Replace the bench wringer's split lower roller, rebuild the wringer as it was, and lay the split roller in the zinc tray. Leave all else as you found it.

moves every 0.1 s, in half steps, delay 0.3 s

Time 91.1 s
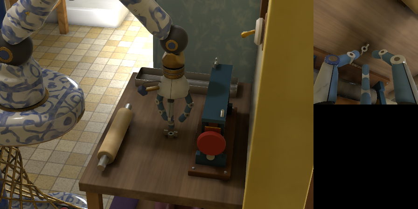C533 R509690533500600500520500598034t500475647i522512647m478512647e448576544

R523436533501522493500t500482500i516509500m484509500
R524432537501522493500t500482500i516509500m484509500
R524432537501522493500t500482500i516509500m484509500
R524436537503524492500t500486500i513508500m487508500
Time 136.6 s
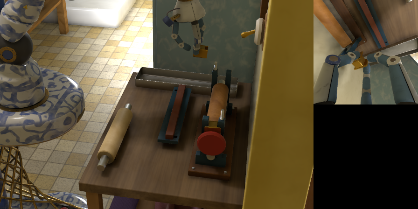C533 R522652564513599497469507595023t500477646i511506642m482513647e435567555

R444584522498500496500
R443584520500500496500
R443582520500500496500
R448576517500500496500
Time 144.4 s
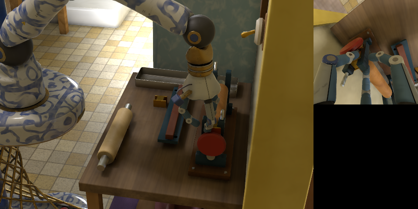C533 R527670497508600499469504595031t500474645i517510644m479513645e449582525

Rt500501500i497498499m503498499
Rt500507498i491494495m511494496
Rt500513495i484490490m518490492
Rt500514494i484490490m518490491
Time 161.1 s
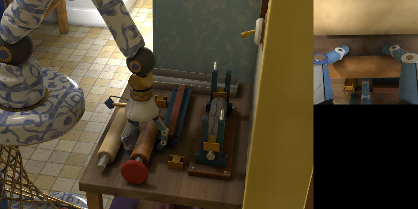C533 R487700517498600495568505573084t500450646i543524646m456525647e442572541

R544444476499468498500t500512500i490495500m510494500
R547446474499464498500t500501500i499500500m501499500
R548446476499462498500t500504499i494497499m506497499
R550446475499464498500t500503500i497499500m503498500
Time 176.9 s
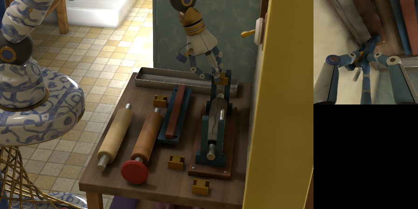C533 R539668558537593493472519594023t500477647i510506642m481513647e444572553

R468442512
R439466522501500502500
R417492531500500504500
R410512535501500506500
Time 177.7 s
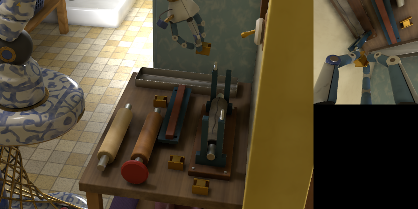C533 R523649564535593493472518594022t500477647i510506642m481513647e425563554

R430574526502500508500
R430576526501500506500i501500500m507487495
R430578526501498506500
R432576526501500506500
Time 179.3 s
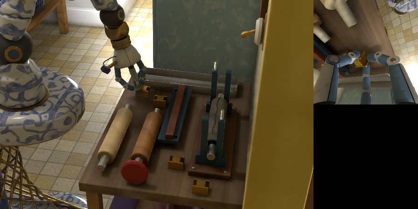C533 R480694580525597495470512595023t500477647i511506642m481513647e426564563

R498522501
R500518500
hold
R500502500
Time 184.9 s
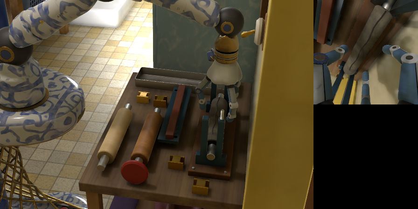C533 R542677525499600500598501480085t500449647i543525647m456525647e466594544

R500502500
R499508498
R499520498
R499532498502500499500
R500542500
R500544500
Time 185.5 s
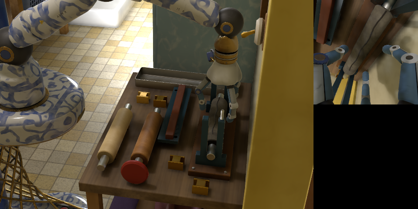C533 R542678525499600500598500480085t500449647i543525647m456525647e466594544

R500538500
R500530500
R500522500
R500512500
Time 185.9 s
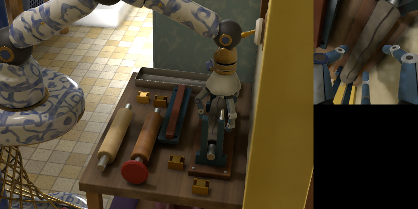C533 R542686525500600501598500480085t500449647i543525647m456525647e467597544

hold
hold
Rt500503500i498499500m503499500
Rt500508500i493496500m507496500
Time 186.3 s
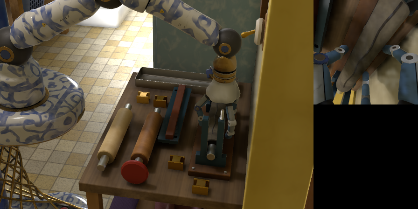C533 R542691525500600501598500480085t500449647i543525647m456525647e468598544

Rt500512500i490494500m511494500
Rt500512500i490494500m510494500
Rt500512500i489494500m510494500
Rt500501499i493496500
Rt500506498i496496498m505496498
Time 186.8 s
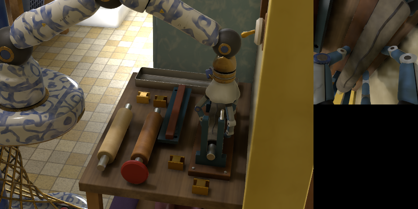C533 R542691525500600501598500480072t500456647i538522647m462522647e468598544

Rt500511496i490493496m510493496
Rt500516496i487491494m514491494
Rm512491495
Rt500518496i491490497m509490497
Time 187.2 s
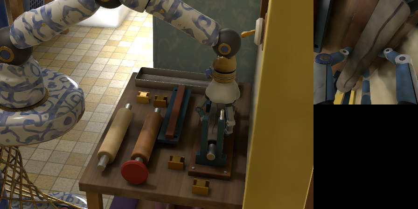C533 R542691525500600501598500480059t500459647i530519647m470519647e468598544

Ri495490498m505490498
Rt500517496m504490498
R500496500i496489498m504489498
R500488500
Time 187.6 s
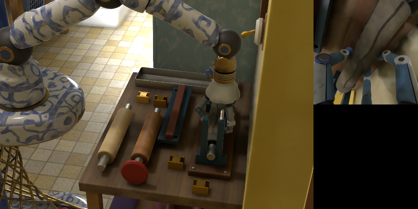C533 R542692525500600501598500480049t500460647i523518644m477518644e468598544

R500476500i496488497m503488497
R500458500
R500446500
R498428501499500494500i492492496m508492496
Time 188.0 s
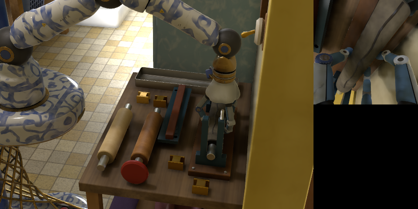C533 R542691525500600501598500480049t500460647i523518645m477518645e468598544

R497412499497500486500
R496404500496500484500
R498406501496500484500i495491497m505491497
R498408501497500486500
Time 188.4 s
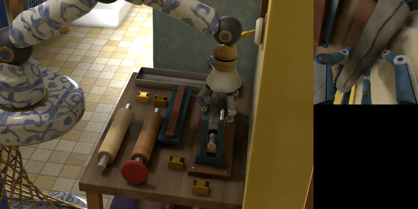C533 R542681525502600500598498480049t500459647i523517645m477517645e465593544

R496408502496500488500
R495418512498498492500
R492428524499492494500
R487456545498480496500
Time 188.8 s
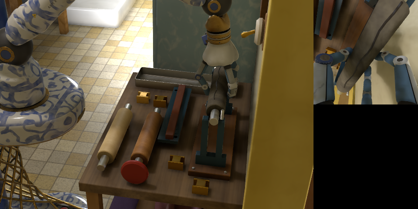C533 R542661525514599498597486480047t500460647i520518644m480518644e455582546

R483482565496470502500
R481496582496464505500
R481498586496464506500
R478498590498464505500
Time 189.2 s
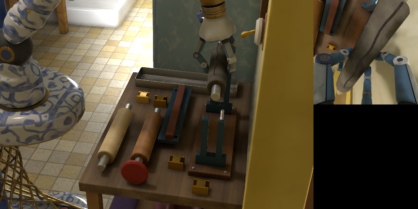C533 R541647530519598497597481487047t500460647i520518644m480518644e449576548

R479498587498464505500
R479496587498462505500
R479496587498462505500
R479496582498464505500
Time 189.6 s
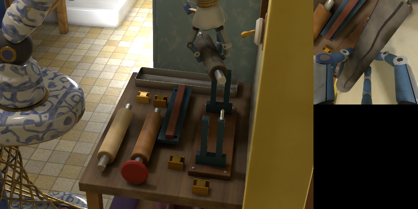C533 R537647548516599499598484514047t500460647i520518644m480518644e445573553

R481498577498464505500
R483502572498464505500
R485508564496464506500
R484516562498462505500
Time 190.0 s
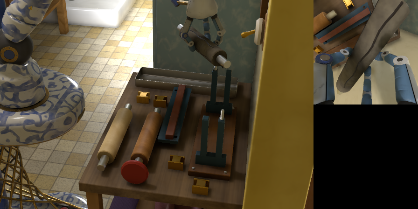C533 R532647567513599502591488540047t500460647i520518644m480518644e444572558

R486524561498464505500
R485538564497464504500
R485554564497464504500
R488570556497464504500
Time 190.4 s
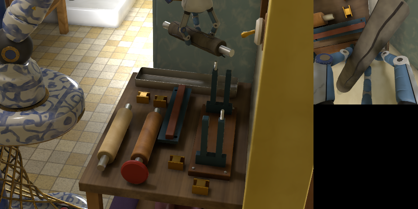C533 R529650581508600503577492564047t500460647i520518644m480518644e445573561

R489580548498464505500
R491582540498464505500
R491578536497464504500
R493570530497464504500
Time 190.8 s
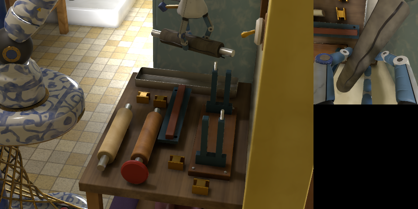C533 R526661594505600502557495582047t500460647i520518644m480518644e449577565

R493560526497466504500
R496552518499478503500
R496546511
R498526505500498500500
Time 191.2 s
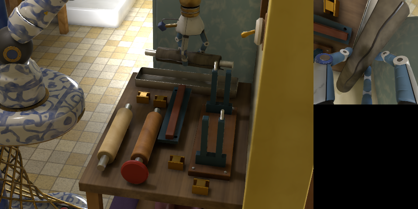C533 R524679602500600501533499594047t500460647i520518644m480518644e456584569

hold
hold
hold
R501504502
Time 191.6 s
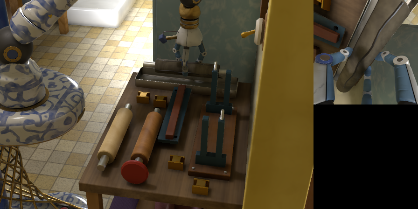C533 R523689605499600501524499597047t500460647i520518644m480518644e459588571

R502514504497502499500
R502524504
R501528502
R499528498
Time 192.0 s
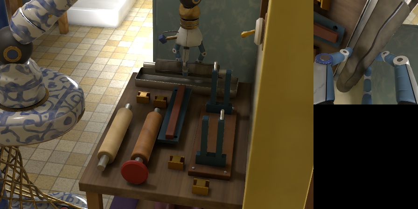C533 R523689605499600501523499597047t500460647i520518644m480518644e460589571

R499524498
R500520500e505510509
R500516500e505508509
R500508500e503504505
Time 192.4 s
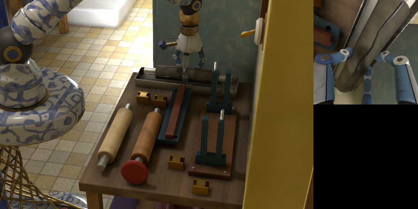C533 R524696606499600500524500597047t500460647i520518644m480518644e462592572

hold
hold
hold
R500502500t500509498i498496499m502495499
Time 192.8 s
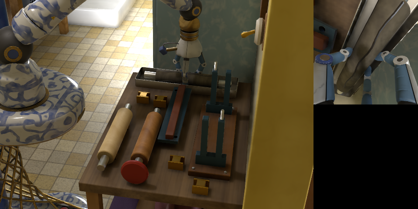C533 R524700606499600500524500597047t500460647i520518644m480518644e463593574

Rt500501500i499500500m501500500
Rt500499500i501500500m499500500
R498500501t500499500i502501500m498501500
Rt500499500i503501500m497501500
hold
R500496500t500495500i508503501m492503501
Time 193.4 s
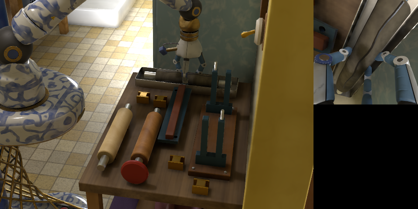C533 R524700606499600500524500597048t500458647i520518644m479518644e463593574

R500490500t500491499i518507502m482506502
R500482500t500490499i522507502m479507502
R500480500t500491499i521507502m480507502
R500474500t500492500i515506501m486505501
R500464500t500493500i510505500m491505500
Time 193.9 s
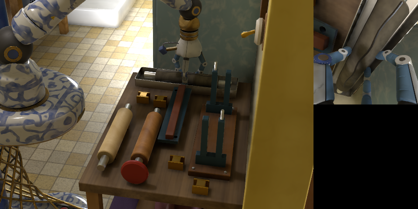C533 R524699606499600500524500597058t500455647i527519645m472520645e462593574

R496458493500502500500t500501500i500501500m500501500
R488454481500504500500t500510499i487494499m512494499
R472462463501506502500t500502500i497500500m503500500
R452480437501510502500i499501500m500501500
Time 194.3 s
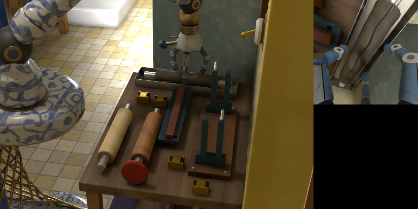C533 R524693606500600500524500597092t500446646i548526646m453526647e460590573

R440494418500514500500t500496501
R436496414500516500500i501501500
R435496412499516503500
R435498412499516503500
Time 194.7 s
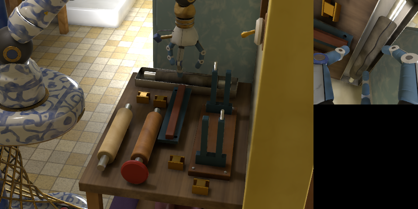C533 R518686598499600500529500596083t500450646i543525646m457525646e454582568

R435498412498516501500
R436498414498514501500
R436498414499514503500
R438496413499516503500
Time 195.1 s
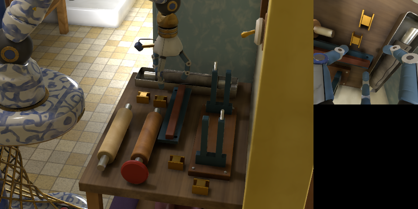C533 R504685579500600501540500592086t500449647i544526646m456526646e443572559

R437496411499516503500
R436498414498514501500
R436498414498514501500
R436496414498516501500
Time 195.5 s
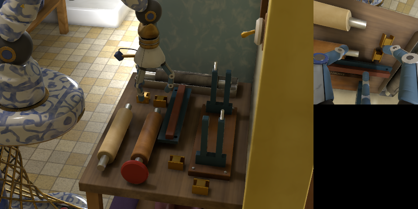C533 R490685561500600500550500587086t500449647i544526646m456526646e432565553

R439496415499516503500
R440498418499516503500
R449506431498512501500
R468520456498506501500
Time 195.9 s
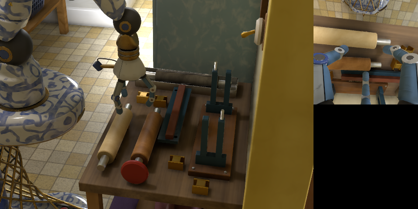C533 R477684542500600500560500580086t500449647i544526646m456526646e421562549

R485522479
R495514491
R499502498500502500500
hold
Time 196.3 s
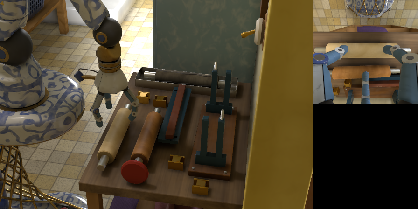C533 R466686528500600501566500575086t500449647i544526646m456526646e417561546

hold
R502508499
R504520498
R502534499
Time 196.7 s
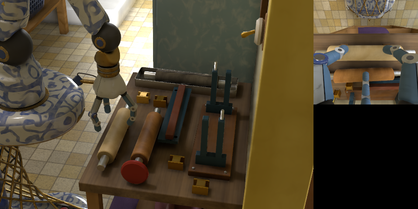C533 R465687527499600501567500574086t500449647i544526646m456526646e418561545

R500542500
R500542500
R500538500
R500530500
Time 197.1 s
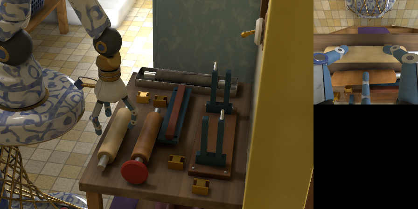C533 R466691527499600501567500574086t500449647i544526646m456526646e422562544

R500524500
hold
R498504501
hold
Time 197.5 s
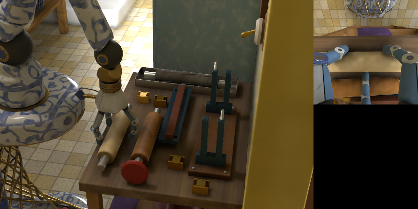C533 R466699527499600501567500574086t500449647i544526646m456526646e429565541

Rt500506500i495497500m505497500
Rt500511500i490494500m510494500
Rt500512500i490494500m511494500
Rt500512500i490494500m510494500
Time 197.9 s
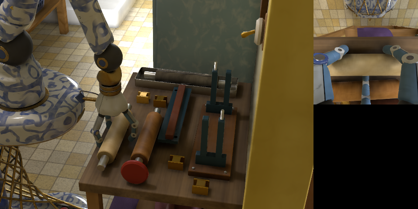C533 R466701527499600500567500574086t500449647i544526646m456526646e431566541

Rt500512500i490494500m510494500
Rt500513500i489494500m510494500
Rt500501499i489495500m499500500
Rt500503498i497501499m506497498
